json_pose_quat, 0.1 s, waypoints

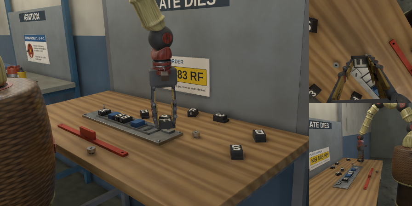R 578 85 95, -1 -1 -100, -97 26 0, 47. Base. Camera 188 -857 440, 34 90 -27, 93 -37 -6
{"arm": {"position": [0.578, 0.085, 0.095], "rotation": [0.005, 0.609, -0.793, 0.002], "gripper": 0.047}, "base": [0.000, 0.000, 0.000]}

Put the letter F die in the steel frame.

{"arm": {"position": [0.572, 0.149, 0.094], "rotation": [0.006, 0.725, -0.689, -0.001], "gripper": 0.039}}
